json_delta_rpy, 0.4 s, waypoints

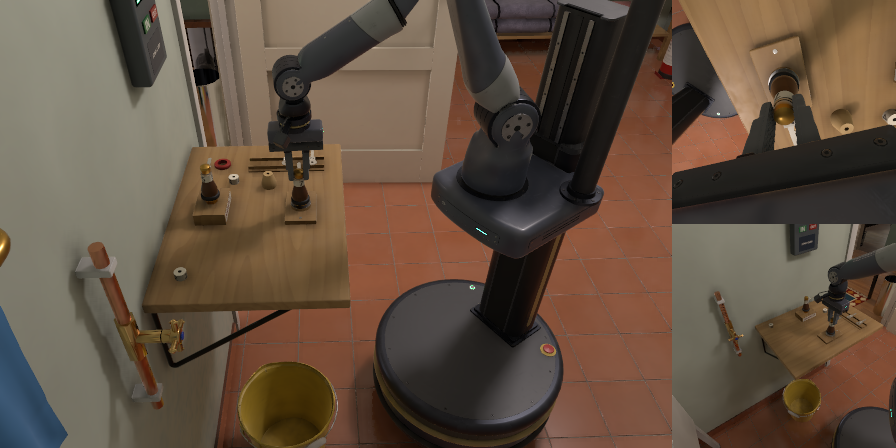R 463 -202 100, -1 0 -100, 85 -53 -1, 22. Base. Camera 950 648 783, -43 -63 -65, -82 57 -1

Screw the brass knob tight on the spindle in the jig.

{"arm": {"position": {"x": -0.7, "y": -0.3, "z": -0.4}, "rotation": {"roll": -0.2, "pitch": -0.2, "yaw": -0.4}, "grip": 0.30}, "base": {"forward": 0.0, "left": 0.1, "turn_left": 0.0}}
